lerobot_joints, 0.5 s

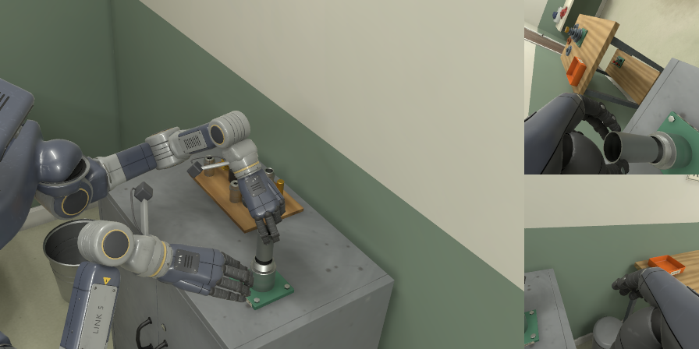R joints 29 93 -40 106 67 -97 74, 474 -39 277, 17 50 -85, 98 -2 18, 96, tips 15 -12 123, 21 106 124, 4 106 125, -13 107 122, -28 104 102. L joints 53 88 -54 91 89 -86 -29, 532 227 170, 27 16 -95, -51 86 0, 31, tips 15 -24 124, 24 -70 125, 6 -70 125, -10 -42 56, -22 -41 51. Torso joints 495. Base. Camera 630 -848 1079, -9 81 -58, 99 15 6
{"right_j1.pos": 29.4, "right_j2.pos": 92.9, "right_j3.pos": -40.0, "right_j4.pos": 106.3, "right_j5.pos": 66.5, "right_j6.pos": -96.9, "right_j7.pos": 74.3, "right_grip.pos": 100, "right_thumb_x.pos": 14.9, "right_thumb_y.pos": -12.0, "right_thumb_z.pos": 123.1, "right_index_x.pos": 21.1, "right_index_y.pos": 105.6, "right_index_z.pos": 124.2, "right_middle_x.pos": 3.9, "right_middle_y.pos": 106.3, "right_middle_z.pos": 125.3, "right_ring_x.pos": -12.6, "right_ring_y.pos": 106.7, "right_ring_z.pos": 121.6, "right_little_x.pos": -28.2, "right_little_y.pos": 104.3, "right_little_z.pos": 102.2, "left_j1.pos": 53.3, "left_j2.pos": 88.2, "left_j3.pos": -53.6, "left_j4.pos": 91.2, "left_j5.pos": 88.6, "left_j6.pos": -85.5, "left_j7.pos": -28.9, "left_grip.pos": 33, "left_thumb_x.pos": 15.4, "left_thumb_y.pos": -23.6, "left_thumb_z.pos": 123.8, "left_index_x.pos": 24.1, "left_index_y.pos": -70.2, "left_index_z.pos": 125.1, "left_middle_x.pos": 6.0, "left_middle_y.pos": -69.5, "left_middle_z.pos": 124.8, "left_ring_x.pos": -10.4, "left_ring_y.pos": -42.1, "left_ring_z.pos": 56.3, "left_little_x.pos": -21.8, "left_little_y.pos": -41.5, "left_little_z.pos": 50.7, "t1.pos": 494.9, "forward.pos": 0.0, "left.pos": 0.0, "turn_left.pos": 0.0}

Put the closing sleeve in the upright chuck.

{"right_j1.pos": 29.4, "right_j2.pos": 92.9, "right_j3.pos": -40.0, "right_j4.pos": 106.3, "right_j5.pos": 66.5, "right_j6.pos": -96.9, "right_j7.pos": 74.3, "right_grip.pos": 100, "right_thumb_x.pos": 14.9, "right_thumb_y.pos": -12.0, "right_thumb_z.pos": 123.1, "right_index_x.pos": 21.1, "right_index_y.pos": 105.6, "right_index_z.pos": 124.3, "right_middle_x.pos": 3.9, "right_middle_y.pos": 106.3, "right_middle_z.pos": 125.3, "right_ring_x.pos": -12.6, "right_ring_y.pos": 106.7, "right_ring_z.pos": 121.6, "right_little_x.pos": -28.2, "right_little_y.pos": 104.3, "right_little_z.pos": 102.2, "left_j1.pos": 54.7, "left_j2.pos": 83.5, "left_j3.pos": -56.0, "left_j4.pos": 94.4, "left_j5.pos": 85.4, "left_j6.pos": -83.3, "left_j7.pos": -29.4, "left_grip.pos": 18, "left_thumb_x.pos": 16.2, "left_thumb_y.pos": -39.9, "left_thumb_z.pos": 119.7, "left_index_x.pos": 22.8, "left_index_y.pos": -60.9, "left_index_z.pos": 123.1, "left_middle_x.pos": 6.3, "left_middle_y.pos": -62.4, "left_middle_z.pos": 121.8, "left_ring_x.pos": -10.6, "left_ring_y.pos": -42.3, "left_ring_z.pos": 56.0, "left_little_x.pos": -21.4, "left_little_y.pos": -41.5, "left_little_z.pos": 50.6, "t1.pos": 494.9, "forward.pos": 0.0, "left.pos": 0.0, "turn_left.pos": 0.0}
